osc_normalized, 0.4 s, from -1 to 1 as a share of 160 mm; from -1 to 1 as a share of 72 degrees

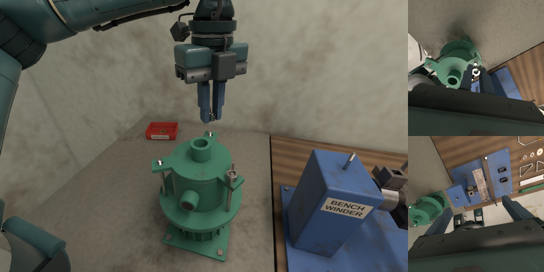R 422 -201 382, 0 0 -100, 0 -100 0, 110. L 402 130 260, 1 0 -100, 76 -65 1, 16. Base. Head 21 34. Camera 112 32 418, 77 30 -57, 36 -93 0

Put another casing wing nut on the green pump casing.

[0.000, 0.000, 0.000, 0.000, 0.000, 0.000, -1.00, -0.001, 0.000, -0.151, 0.000, 0.000, 0.000, 1.00, 0.000, 0.000, 0.000, 0.000, 0.000]
